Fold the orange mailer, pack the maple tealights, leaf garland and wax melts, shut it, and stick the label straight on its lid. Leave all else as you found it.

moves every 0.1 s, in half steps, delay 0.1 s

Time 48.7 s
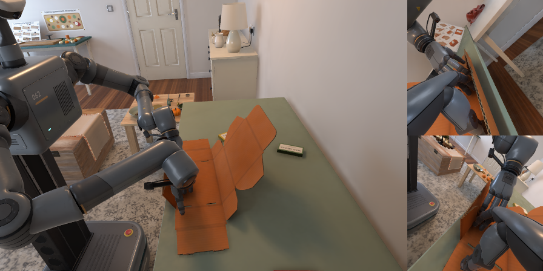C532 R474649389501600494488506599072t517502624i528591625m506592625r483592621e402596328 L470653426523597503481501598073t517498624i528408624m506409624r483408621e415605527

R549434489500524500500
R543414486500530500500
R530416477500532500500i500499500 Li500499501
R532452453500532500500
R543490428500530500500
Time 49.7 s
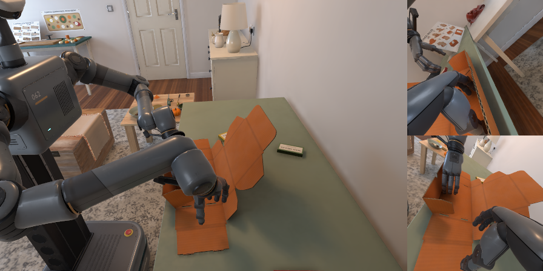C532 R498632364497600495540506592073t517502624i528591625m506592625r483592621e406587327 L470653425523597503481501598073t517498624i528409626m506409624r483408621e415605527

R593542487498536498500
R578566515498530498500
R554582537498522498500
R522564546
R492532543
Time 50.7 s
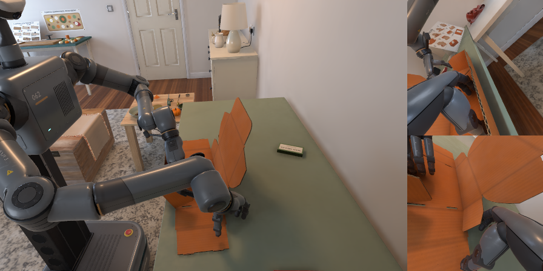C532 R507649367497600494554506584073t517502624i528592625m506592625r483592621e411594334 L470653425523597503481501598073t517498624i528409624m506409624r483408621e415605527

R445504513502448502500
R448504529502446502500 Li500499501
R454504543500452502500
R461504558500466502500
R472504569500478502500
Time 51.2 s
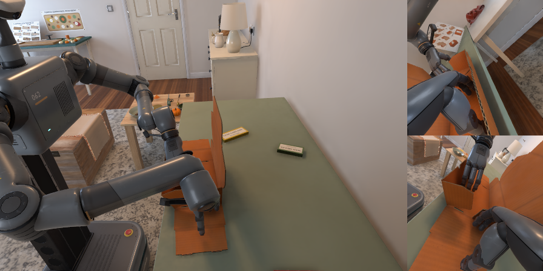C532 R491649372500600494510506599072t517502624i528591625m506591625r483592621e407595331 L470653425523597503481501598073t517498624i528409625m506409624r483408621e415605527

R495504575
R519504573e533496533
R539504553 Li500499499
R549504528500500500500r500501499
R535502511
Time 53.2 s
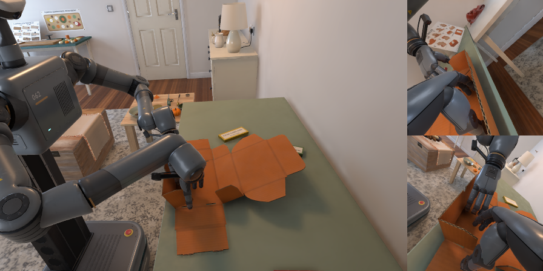C532 R482646391500600493500507600072t517502624i528591625m506592625r483592621e406596331 L470653425523597503481501598073t517498624i528409625m506409624r483408621e415605527

hold
R504504498
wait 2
R504504500
R514508501
R524510502 L498510504
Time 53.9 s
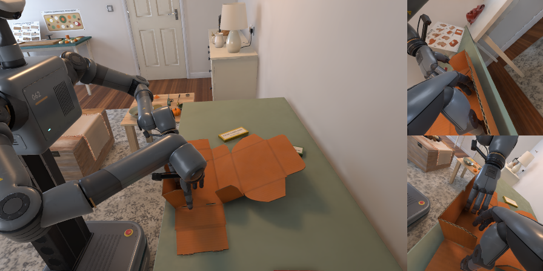C532 R482646391500600494500506600072t517502624i528591625m506592625r483592621e407596331 L470653425523597503481501598073t517498624i528409625m506409624r483408621e415605527

R526512504 L499476514507504505500i500501500
R527512506 L500434524505506508500
R525510510 L497402536503504508500
R520510518500500498500 L491402549501504510500
R508510543501498490500 L486424562501506510500i500499500
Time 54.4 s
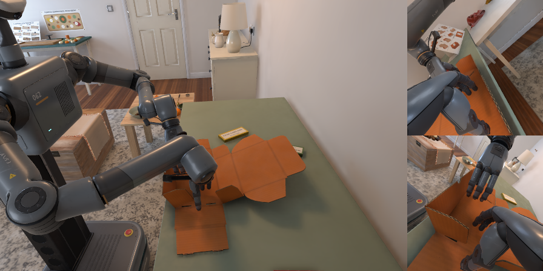C532 R490648393500600494500506600072t517502624i528591625m506592625r483592621e412596338 L469638432518598505484498599073t517498624i528409625m506409624r483408621e416594534

R494508567504498484500 L479452572501506510500
R468504563504500480500e476510478 L465476582501504510500
R444500547504500480500 L454490589501504510500
R428496523506498479500 L444496592501506510500
R424498503506498481500 L438500588501506510500
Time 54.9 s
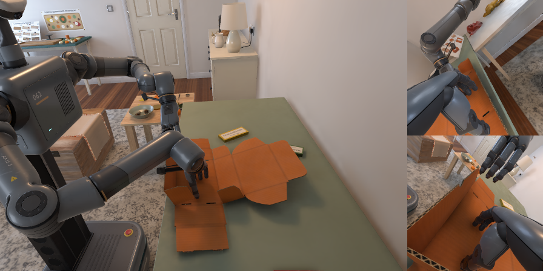C532 R484649406514599496500504600072t517502624i528591625m506592625r483592621e408600335 L462628451510599504488498599073t517498624i528409625m506409624r483408621e406584547

R442520497 L434512585501504510500
R464542499 L431526579501504510500
R486534501500500500500 L434544564501506512500
R496520500 L442560544501506510500
L463578510501502506500
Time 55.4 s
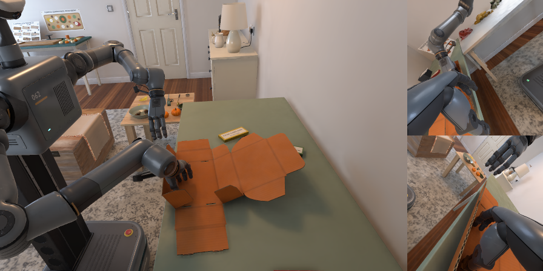C532 R472652407523597500500500600072t517502624i527590625m506592625r483591621e396602327 L443632472503600503493497600073t517498624i528409625m506409624r483408621e385569560

R496520498496498502500i500502500 L482586480
Ri500503500 L499564468
L513530469
Ri500504500 L543510484
L570504501e539518482
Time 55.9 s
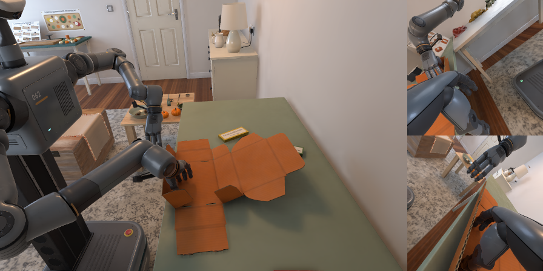C532 R472652407523597501500499600071t517502624i527589625m506592625r483592621e396603326 L439649469500600504494496600073t517498624i528409625m506409624r483408621e386580558

Ri500504500 L581504506e542514480
Ri500505500 L585504504r500501500
L584502494
L583500484
Rt500499500i501506499 L578502471
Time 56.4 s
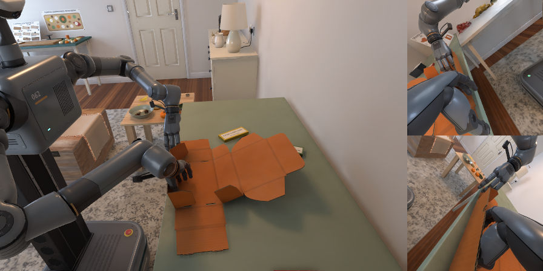C532 R472652407523597501500499600072t517502624i527589625m506592625r483592621e396602327 L460649469500600503494497600073t517498624i528409625m506409624r483409621e398587552

L571504459
L555502445
Ri501506499 L538502432
L513502426
Ri501506500 L489502429
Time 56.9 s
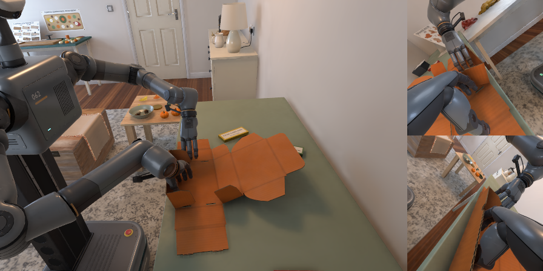C532 R472652407523597501500499600073t516502624i528590624m506592625r483591621e396602327 L476649456499600504494496600073t517498624i528409625m506409624r483409621e412594538

R496518500 L467502449
Ri501506500 L455502470
L469502489
L494500499
L527484510
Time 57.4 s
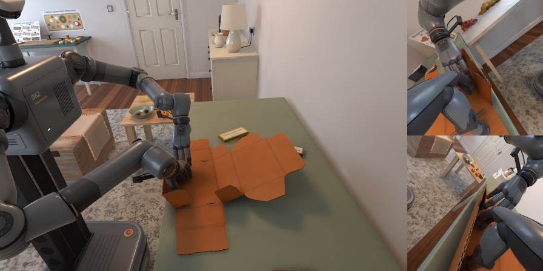C532 R472652407523597501500499600074t516502624i528592625m506592625r483592621e396602327 L469649444500600504494496600073t517498624i528409625m506409624r483409621e414597535

L550470515
L537478511
L512494503
L502500502
hold
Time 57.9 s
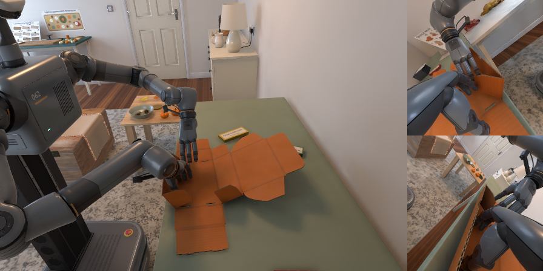C532 R472652407523597501500499600074t516502624i528592625m506592625r483591621e396602326 L476644446500600504494496600073t517498624i528409625m506409624r483409621e416595533

hold
Ri500504500 L502504500
Rt500504500i500496500m500495500r501494500 L518514500498496500500t500495500i500505500m500505500r500505500e508492497
Rt500510500i499489500m500489500r501489500 L548530502496488500500
Rt500510500i499489500m500488500r501488500 L559536484496484500500t500490500i499509500m500510500r501510500
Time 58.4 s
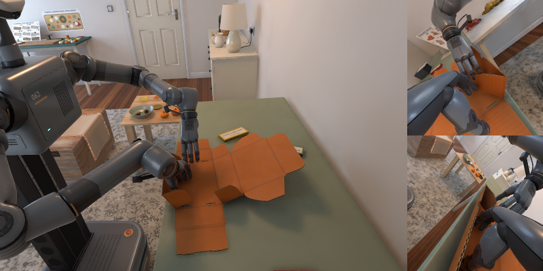C532 R472652407523597501500499600070t517503624i528591625m506589625r484588621e396602327 L479645446500600503492497600068t517496624i527412625m506411624r484411621e417594533

Rt500510500i499488500m500495500r500495500 L544532456496484498500t500497500i500502500m500501500r500505500
Rt500502500i499494501m500496500r500497500 L513522441496488498500t500487500i499507500m500504500r500505500
R499518490t500502500i499494500 L475514444t500498500i500504500m500504500r500503500
R506512477495502514500t500502500 L444506463t500497500i500505500r500503500
R518498456496504539500i500495500 L424504483t500497500i500503500m500501500r500502500
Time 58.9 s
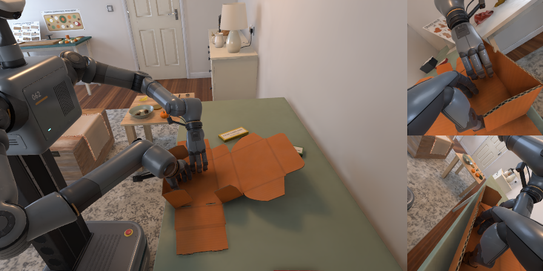C532 R472652408522598501500499600054t517513624i527588625m506579625r485579621e396603327 L482651435500600500481500598050t517486624i527420625m506419625r484420621e421599525

R514490457498504542500i499494501 L425504493t501483498i499508499m500504500
R494492480i499495500 L446506499t500498500i500502500m500501500
R473500494499500506500i500499500 L462504502t500504500i500498500
R464500499498502500500t501507499i500497499m500498499 L466502501500504500500
R462500502498506500500t500501500i500499500m500500499 L468502501500506500500
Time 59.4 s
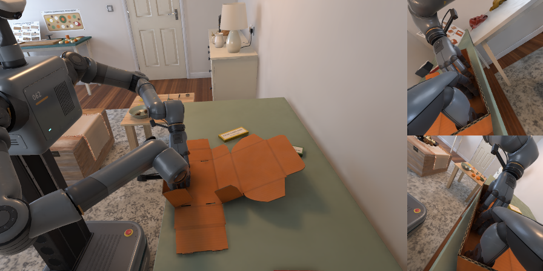C532 R469651401500600500502500600048t517515624i527581625m506578625r485579621e399600327 L466652434500600500482500598044t517482624i526423625m506421625r485421621e414601532

R462502504500506500500t500499500i500497500m500501500 L468504503500506500500
R462504502500504500500 L468504505500506502500
R460504504500504500500 L468502503500506502500
R462502504500506502500 L468502503500504500500
R462502504500506502500 L466502503500504500500
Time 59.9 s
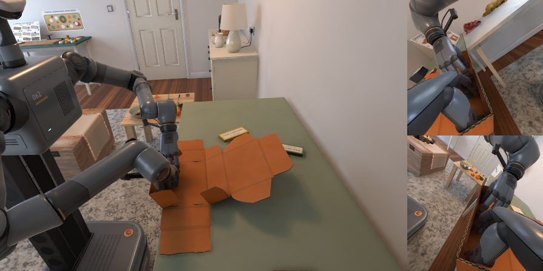C532 R458651402500600500508500600046t517516624i526578625m506579625r485579621e391599322 L457652434500600500487500599047t517485624i526422625m506421625r485421621e411601535

R470504501500504500500 L474504502500504500500
R486504501
R514502501502498500500 L516502499t500506500i501494500m500495500r500495500
R550500501502494500500 L552502495498496500500t500508500i501492500m500493500r499493500
R572498497504492502500 L573502487498494500500
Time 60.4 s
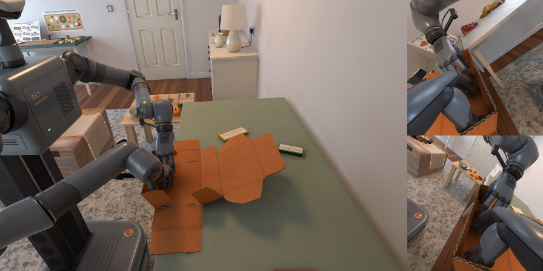C532 R456650402500600501509499600046t517516624i526578625m506579625r485579621e388599320 L456652435500600500489500599052t517487624i527419625m506419625r484419621e410601537

R575494491504492502500 L574506477498496500500
R566488478504492500500 L554514477
R553478465504492498500m500501500 L523524486m500498500
R540470452504490500500 L504526496
R529466443504484500500
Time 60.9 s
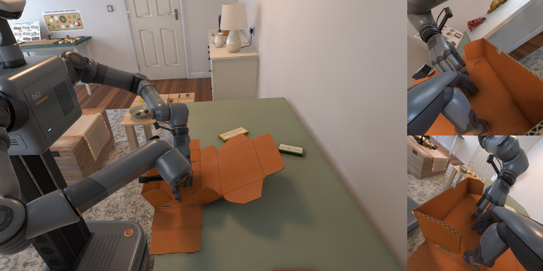C532 R473646396500600505501495600046t517516624i526578625m506579625r485579621e399599327 L470653430500600499486501599065t518495623i527414625m506414625r484414621e417602528

R520474454504484500500 Lt499497500
R512492479
R506502495 Lt499495501
hold
Lt499494501
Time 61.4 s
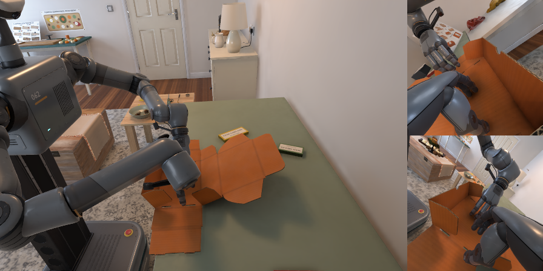C532 R476641388500600507493493599046t517515624i526578625m506579625r485579621e401596327 L470653430501600500486500599065t517495623i527414625m506414624r484414621e417602527

R518502496500498502500t500505500i500495500m500495500r500495500
R545500492500496502500 Lt499494500
R562500494500496500500t500510500i499491500m500490500r501490500 Lt499495500i500502500m500501500
R556502499t500511500i499488500m500488500r501488500e543482532 Lt500492500i500504500m500502500
R538502500t500502500i500499500m500499500r501494500 Lt500488500i500506500m500503500
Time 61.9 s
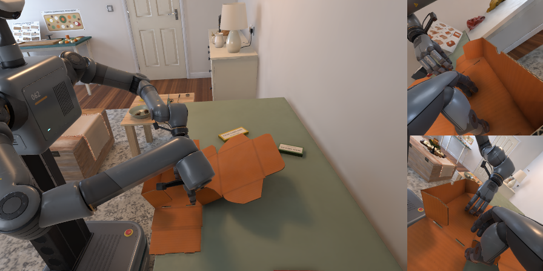C532 R485640387499600507490493599032t517523624i526571625m506571625r485571621e408595332 L470653430500600500486500599065t517495623i527414625m506414624r484414621e417602527

R520502500t501510498i500494499m500497499r500495500 Lt500490500i500504500
Rt500503500i500497500m500496500 Lt499492500i500501500m500501500
Rt500503500m500495500 Lt499493500
Rt500502500i500496500m500496500r500495500 Lt499495500i500499500m500499500
Rt500504500i500495500m500495500r500495500
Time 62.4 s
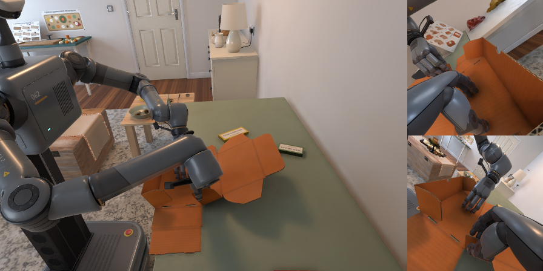C532 R489640387499600507490493599017t517530624i525563625m506564624r486564621e411593335 L470653430500600500486500599062t518494623i527417625m506416624r484414621e417602527

Ri500495500r500495500 Lt499496500i500498500
Rt500504500i500495500m500495500r500495500 Lm500499500
Rt500504500i500495500m500495500r500495500 Lt499497500
Rt500504500i500495500m500495500r500495500
Rt500504500i499495500m500495500r500495500
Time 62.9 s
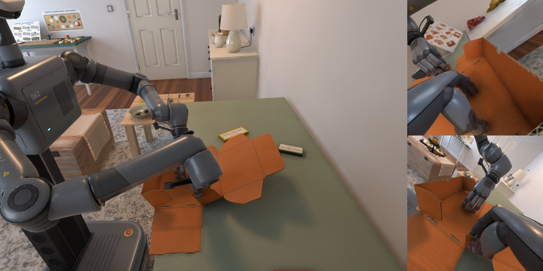C532 R489640387500600507490493599004t517536623i524556625m506557625r487556621e411593335 L470653430500600500486500599062t518495623i527417624m506415624r484414621e417602527

Rt500504500m500495500 Li500497500
Rt500506498i500496498m500499499r500495500
Rt501515494i499493496m500498497r500497499
Rt503523490i499489495m500495497r500495498
Rm500495497r500494497
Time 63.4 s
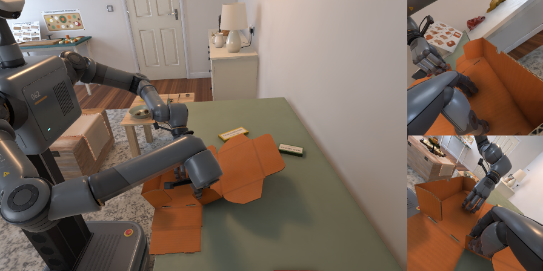C532 R489640387500600507490493599000t517538623i524553624m506554624r487552622e411593335 L470653430500600500486500599063t518495623i527416624m506415624r484414621e417602527

Ri499488495
hold
Rm500495498r500495498
R504504498
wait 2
R488510499498506500500
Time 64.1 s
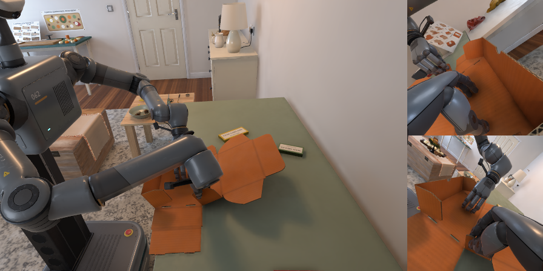C532 R489640387500600507490493599000t517539623i524553624m506553624r487552622e411593335 L470653430500600500486500599063t518495623i527416624m506415624r484414621e417602527

R470514501496512500500
R462522504494514503500
R464530505494514503500
R469538507496514502500
R473544509496514502500t504521491r501493497
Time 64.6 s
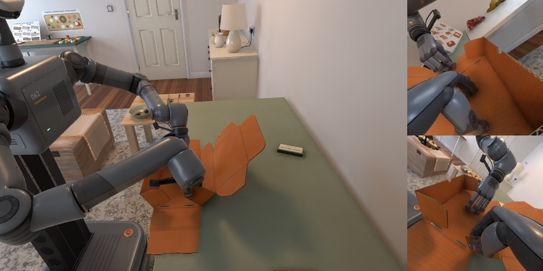C532 R480643389502600503501497600000t516539623i524553624m506553624r487553622e403596328 L469653430501600500486500599063t518495623i527415624m506415624r484414621e417602527

R481550510496514504500
R489554511497512506500
R499550508495508514500
R506544503496506522500i499486494r500496498
R508528499500504516500
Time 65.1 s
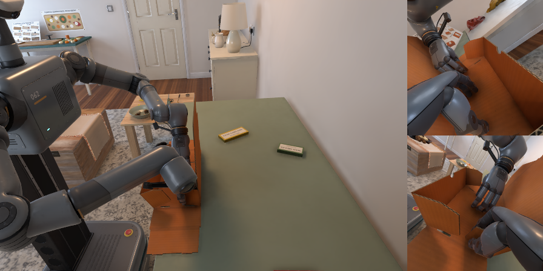C532 R476651392495600500509500600000t518540622i524554625m506553624r487550620e401599328 L469653430501600500486500599064t517495623i527415624m506415624r484414621e417602527

R504528496
Lm500499500
R504528496
L505518506
L512496523502498502500t500499501i500499500m500498500r500498500
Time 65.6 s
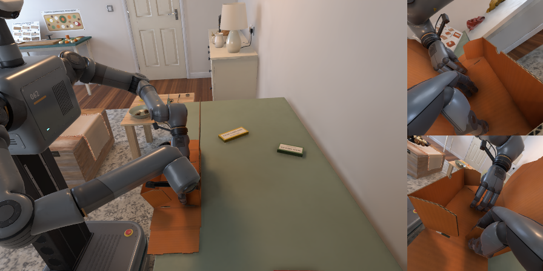C532 R477651392493600501510500599000t518540622i524554625m506552623r487549620e402599329 L469653430501600500486500599063t516493623i527414624m506414624r484414621e417602527

Rr500499499 L520472544508496503500t500503501i500496500m500496500r500496500
L520468566504494502500t500505500i500495500m500495500r500495500
L516486587502490502500t500504500e471462559
L507502598500486502500i500498500r500498500
L499504600500482500500
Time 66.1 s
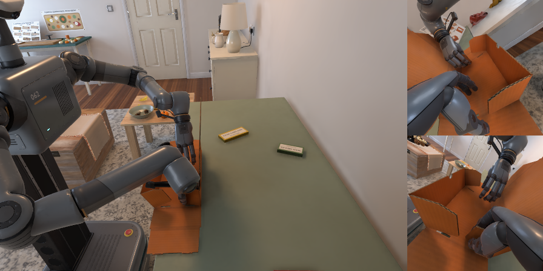C532 R477652392493600501510500599000t518540622i524554625m506552623r487550620e402599329 L472647447500600504480496598071t516497623i528410625m506409624r483409621e414596536

L493506599500472502500
L497506597500462502500
L512508587500458502500
L531508573500456502500
L559510555500458502500
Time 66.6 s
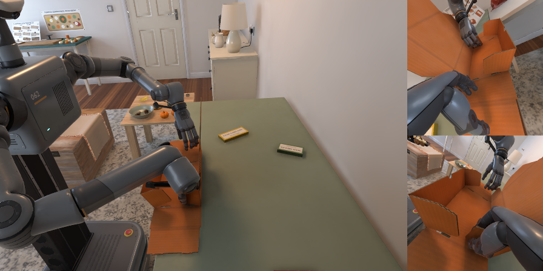C532 R477652392493600501510500599000t518540622i524554625m506552623r487550620e402599329 L473647475498600502446497584072t516498624i528409625m506409624r483409621e396587553

L579514529502464502500
L577512483502474500500
L557512446500486500500
L523508450
L491506465502508500500i501493499
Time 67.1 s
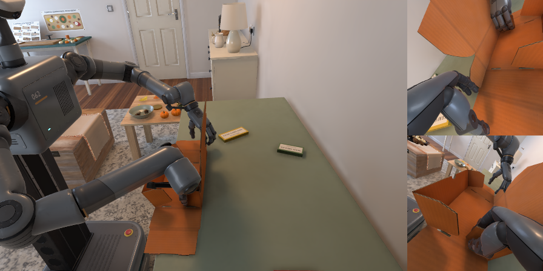C532 R478652392493600501511500599000t519539623i524554625m506550623r487549619e402599329 L488649474497600501429497570070t516498624i527415625m506409624r483409621e403593546

R494524503 L464504477502524500500i501492499
R494524501 L448504483502540500500i501491499
L452504482502550500500i501493499
R494524501 L466506477502554500500
R496524502499498506500 L481506466500554500500i500502500
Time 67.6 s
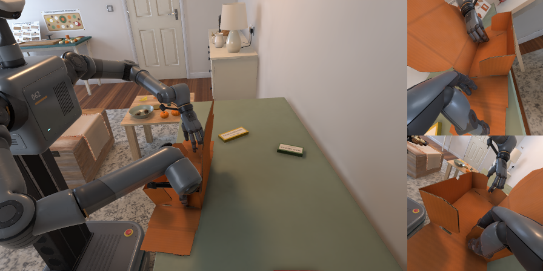C532 R478652391492600500512501599000t519539623i524554625m506550623r487549619e403599329 L478649470499600503453497588075t516498624i528405624m506409624r483409621e401591548

L488504457500552502500i500504501
L477504452500542502500m500500501
L463504447500528502500
L468504437500514500500m500498500
L483504429m500497500e528506473
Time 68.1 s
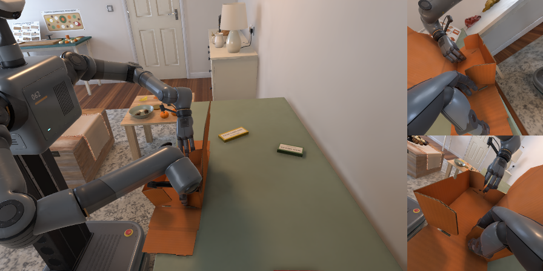C532 R478652392492600500512501599000t519539623i524554625m506550623r487549619e403599329 L470649457500600503489497599072t516498624i528409625m506410625r483409621e408592543

L510504437m500499500
L530504453r500499500
L524506474
L507504491r500499500
L481504494
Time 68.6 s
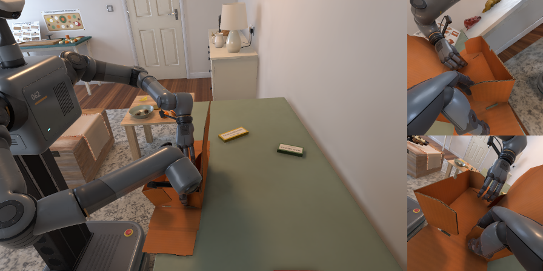C532 R478652392492600500511501599000t519539623i524554625m506550623r487549619e403599329 L473649445500600503490497599073t516498624i528409625m506408625r483409621e415595535

L459504490t500503500i500497500m500497500r500495499
L448504501t500504500i500496500m500496500r499494499
L451504515r500496500
L471504513500500502500
Lr500501500
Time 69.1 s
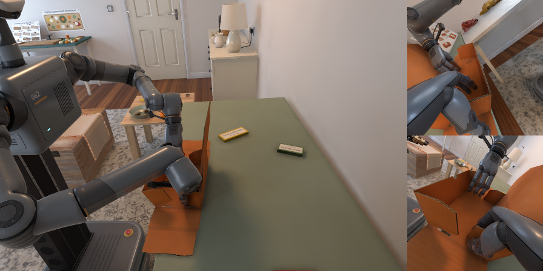C532 R478652392492600500511501599000t519539623i524554625m506550623r487549619e403599330 L461649446500600503489497599080t516502623i528405625m506404625r483403621e410595540

Lr500501500
hold
L508506501t501497500i500501500m500502500r500503500
L536510501498502500500i500501500m500500499r500504500
L566514498494504501500t501491501i500504501m500502500r500505500
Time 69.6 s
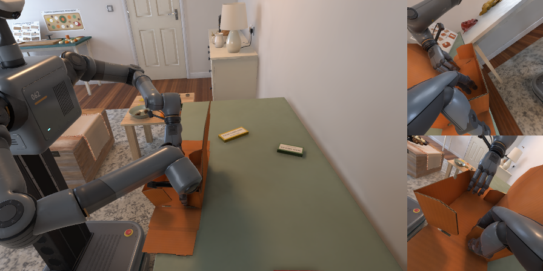C532 R478652392492600500512501599000t519539623i524554625m506550623r487549619e403599329 L462649446500600503490497599079t517500624i528406625m506405625r483406621e409595541

L580516493494502501500t500496500i500503500m500504500r500504500
L577516487498498500500t500492500i499508499m500509500r501508500
L563514482500496498500t500491500i499508499m500512500r501512500
L546512482t500490500i499510500m500512500r501512500
L527508489t500490500i499512500m500512500r501512500
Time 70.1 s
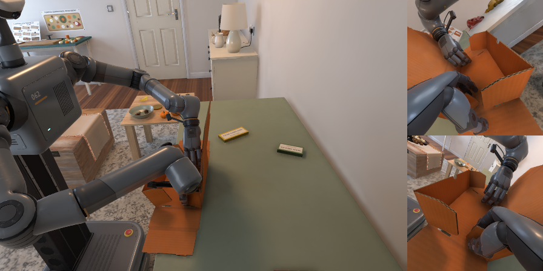C532 R478652392492600500511501599000t519539623i524554625m506550623r487549619e403599329 L481652442500600500490500599054t517488624i527417625m506417625r484420621e418598529

Lt500491500i499512500m500512500r501512500
Lt500491500i499512500m500512500r501511500
Lt500498500i500505500m500505500r500505500
Lt500497500i499505500m500506500r500505500
Lt500496500i499506500m500506500r500505500
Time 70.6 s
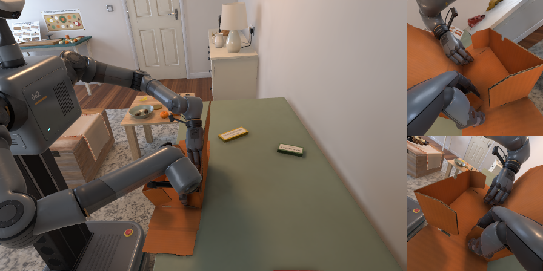C532 R478652392492600500512501599000t519539623i524554625m506550623r487549619e403599329 L482652442501600500490500599031t517478624i526430625m506431625r486433621e419598528

Lt500495500
Lt500494500i499506500m500506500r500505500
Lt500494500i499506500m500506500r500505500
Lt500494500i499506500m500506500r500505500
Lt500494500i499506500m500506500r500505500
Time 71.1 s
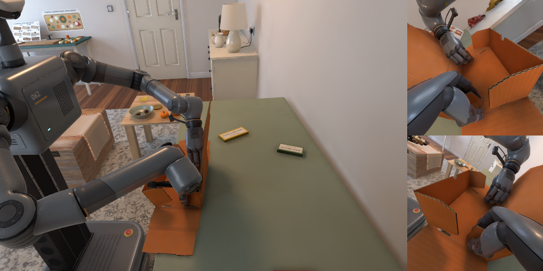C532 R478652392492600500512501599000t519539623i524554625m506550623r487549619e403599329 L482652442501600500490500599015t517471624i525439625m506440625r486441621e419598528

Lt500494500i499507500m500506500r500505500
Lt500494499i499507499m500506499r500505500
Lt500494499i500501499r500504500
Lt500494499m500501499
Li500505499m500502499r500505500
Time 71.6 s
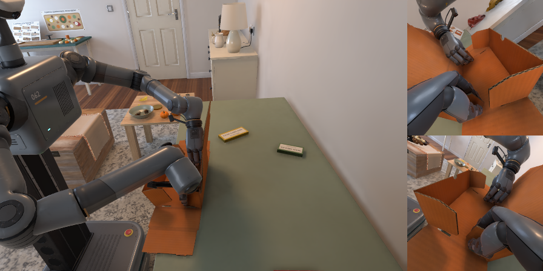C532 R478652392492600500511501599000t519539623i524554625m506550623r487549619e403599329 L482652442501600500490500599001t517463624i524445625m506447625r487448621e419598528

Lt501488496i499511497m500505498
Lt502480491i499515494m500508496r500504498
Lt503478490i499514494r500505498
Lt503477490i499515494m500508496
Lr500503498
Lt503478491r500504498
Lm500507497
hold
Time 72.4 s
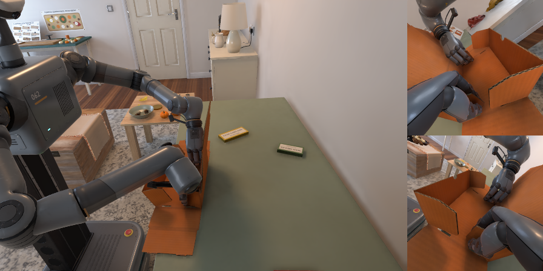C532 R478652392492600500511501599000t519539623i524554625m506550623r487549619e403599329 L482652442500600500490500599000t517462623i524448625m506449625r487450621e419598528

R496522500 L502504502500498502500
R492516501501494506500 L494506503500496502500
R490510501501490506500 L484506503500492500500
R488508503501490506500 L478504504500490500500
R488508503501490506500 L476504502500492500500
R490510503500490504500 L476504500500492500500
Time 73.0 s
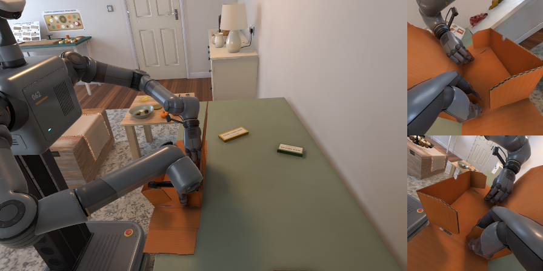C532 R476652392491600499506501600000t518539623i524554625m506551623r487549619e403598330 L479652443500600500484500599000t517462623i524448625m506449625r487450621e416598532

R490510503500490504500 L478506500500492502500e492490517
L488510501499498514500
L500512500500504524500
R498510500 L504512498500506518500
R498510502
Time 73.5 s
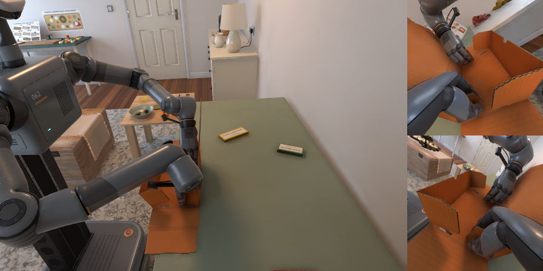C532 R475652392491600498501502600000t518539623i524554625m506551623r487549619e404598330 L475652443492600500481499598000t517462623i524448625m506450624r487452620e416597532

L500512500501500506500
R496512500 L500512498m500505498r500501500
R496512502
hold
R498512502
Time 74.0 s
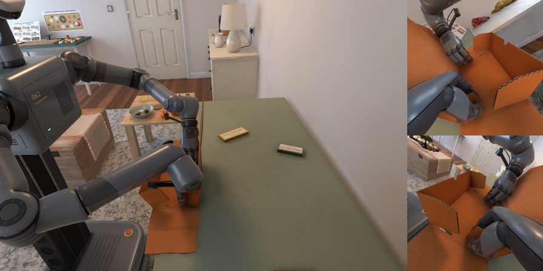C532 R475651392491600499501501600000t518539623i524554625m506551623r487549619e404598330 L475652443490599499482499598000t517462623i524448625m506450624r487452621e417597531

R500512502 L504514500 B499500500
R504512502m500496498 L508514499 B497500500
R508512501 L512514499 B495500500
R512512501 L516514499 B493500499
R516512501 L518514498 B491500498
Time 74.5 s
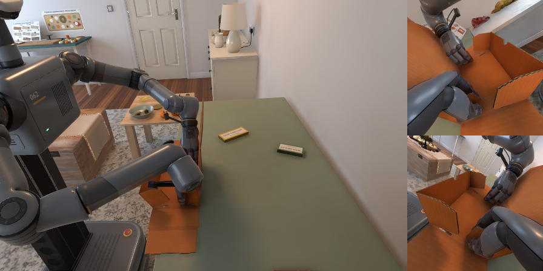C532 R475652392491600499501501600000t518539623i524554625m506551623r487549619e404598331 L475652443490599499482499598000t517462623i524448625m506450624r487452621e416597531

R518512500 L522514498 B490500498
R520512500 L524514498 B489500498
R524512500 L528514497 B487500498
R526512500 L530514497 B486500497
R528512500 L532514497502500504500 B485500497
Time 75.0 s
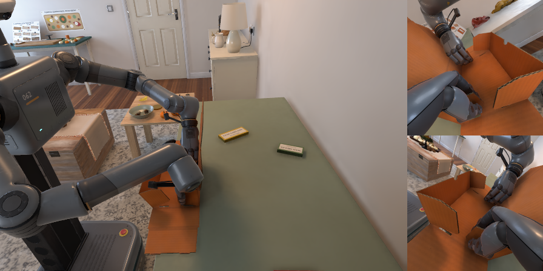C532 R475651392491600499501501600000t518539623i524554625m506551623r487549619e402598335 L475652443490599499482499598000t517462623i524448625m506450624r487452621e413597527

R528512500 L534514497 B485500497
R530512499 L534514497 B484500497
R530512499 L534514497 B484500497
R530512499 L534514497 B484500497
R530512501 L534514497 B485500496
